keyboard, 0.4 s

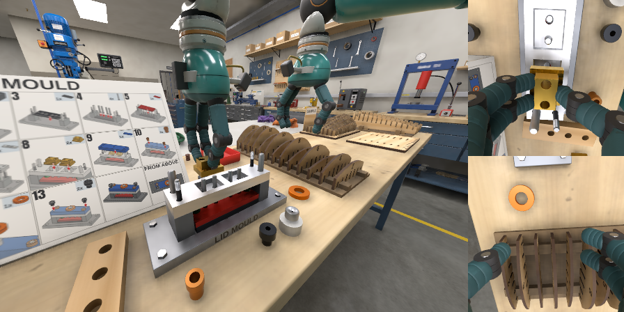R 164 62 391, -2 100 1, -58 -1 82, 68, tips 0 -43 145, 12 42 146, -12 42 147. L -43 91 245, -2 100 2, 57 3 -82, 16, tips 0 17 145, 12 -17 146, -12 -17 146. Base. Head -35 20. Camera 1078, 0 35 94, 100 0 0

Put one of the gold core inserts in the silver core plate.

L> f14 j1 x15
